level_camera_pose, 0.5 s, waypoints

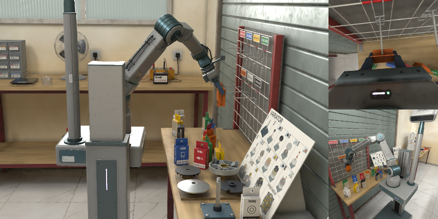R 288 425 2094, 51 86 3, 6 0 -100, 53. Base. Camera 674, 0 24 97, 100 -1 0
R572606774551586503506500400053 B500500500

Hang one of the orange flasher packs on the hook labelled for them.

R583608774552586503506500400050
